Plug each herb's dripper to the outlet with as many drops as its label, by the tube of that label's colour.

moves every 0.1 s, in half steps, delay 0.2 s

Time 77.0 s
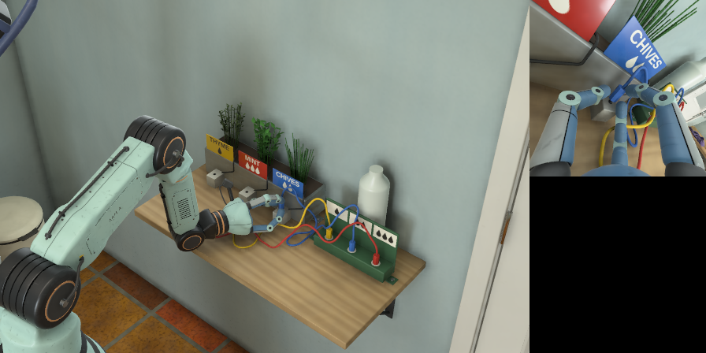C538 R508811612590507543543476413024t500479647i519511647m488513645e442724562

R507488503474494526500m486497502
R507488503473494528500i503501501
R507488503473494528500i505501502m494497501
R505486504471496527500i506502502m499497500
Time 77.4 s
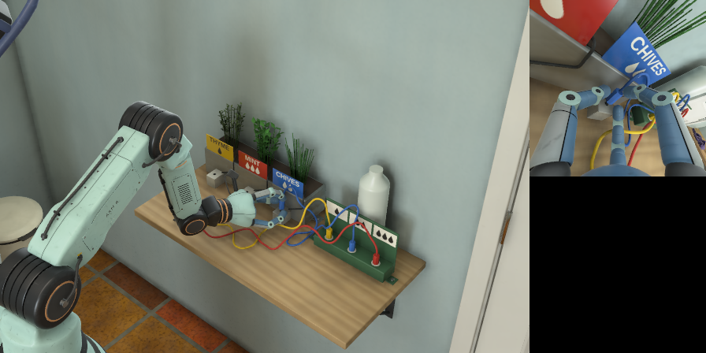C538 R509809613585530543551470419028t500479647i515509645m474513648e442708555

R505486504472496525500i506502503m507499499
R505486504475494524500i506501502m511500498
R505488504477496523500m510500498
R503488503479496519500
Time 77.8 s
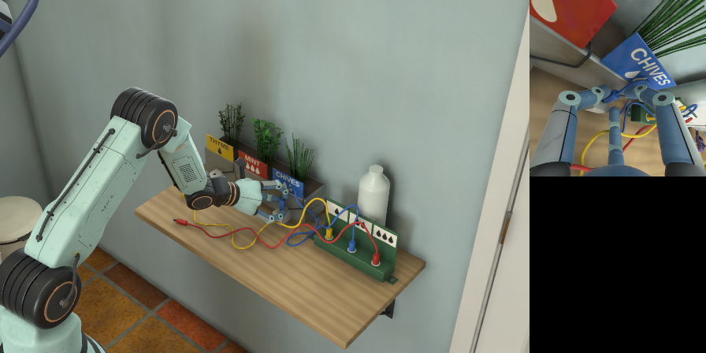C538 R510807613576553537560465428030t500479647i518511647m474510649e440698549

R503488503486496513500m503500499
R503492503492498509500
R503494503i507500502
Ri508500502
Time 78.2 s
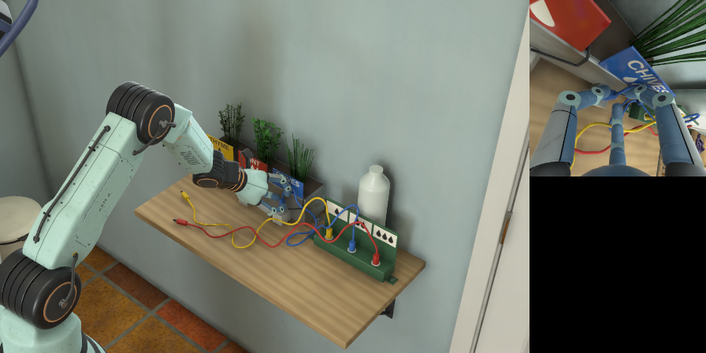C538 R510805613568566532566464434024t500479647i515511646m481510647e440695547

Ri509500502
Ri510500502
Ri511500503
Ri512500503
hold
Ri513500502
hold
Ri514500502
hold
Ri514500503
Ri514500503
Ri515500503
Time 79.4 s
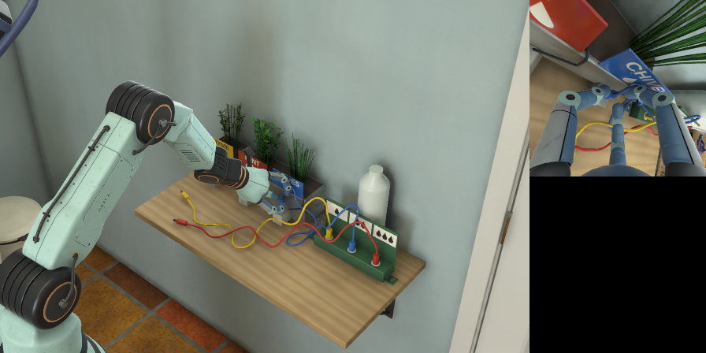C538 R510805613566568531567465434024t500479647i516510646m482510647e440695547

hold
hold
hold
Ri515500503
hold
hold
hold
Ri515500502
hold
hold
hold
hold
hold
R503496503i514501502
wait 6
Ri513502503
hold
hold
hold
Ri512502502
hold
hold
hold
hold
hold
Ri511503503
hold
hold
hold
Ri511503502
hold
hold
hold
hold
hold
Ri511504502
hold
hold
R502494501502500494500
R499490502505500489500
